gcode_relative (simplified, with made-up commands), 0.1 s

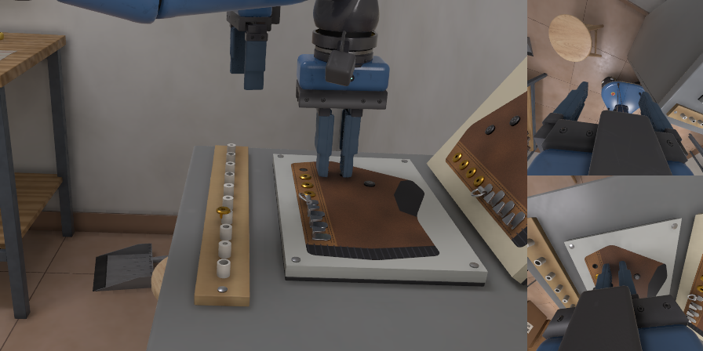R 603 -93 14, 2 0 -100, 98 -22 2, 17. L 563 203 51, 0 0 -100, 0 -100 0, 94. Base. Camera 350 -703 266, 25 89 -38, 97 -24 5

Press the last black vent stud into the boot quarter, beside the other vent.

T1 G91 G1 X0.0 Y0.0 Z0.0 A0.0 B0.0 C0.0 S17.1
